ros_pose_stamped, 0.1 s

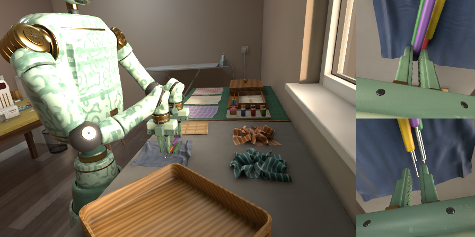R 365 -26 46, 1 0 -100, 100 1 1, 13. L 377 118 49, 0 0 -100, -100 -3 0, 10. Base. Camera 670 -792 454, -28 90 -33, 96 27 -8
right_pose: {position: {x: 0.3649, y: -0.0257, z: 0.0465}, orientation: {x: 0.704, y: 0.710, z: 0.004, w: 0.002}}
right_gripper: {position: 0.0134}
left_pose: {position: {x: 0.3769, y: 0.1180, z: 0.0491}, orientation: {x: 0.717, y: -0.697, z: -0.001, w: 0.002}}
left_gripper: {position: 0.0099}
base: {forward: 0.0000, left: 0.0000, turn_left: 0.000}

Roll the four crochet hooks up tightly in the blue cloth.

right_pose: {position: {x: 0.3771, y: -0.0320, z: 0.0597}, orientation: {x: 0.702, y: 0.712, z: 0.002, w: 0.000}}
left_pose: {position: {x: 0.3773, y: 0.1180, z: 0.0456}, orientation: {x: 0.717, y: -0.697, z: -0.001, w: 0.002}}
left_gripper: {position: 0.0075}
base: {forward: 0.0000, left: -0.0001, turn_left: 0.000}
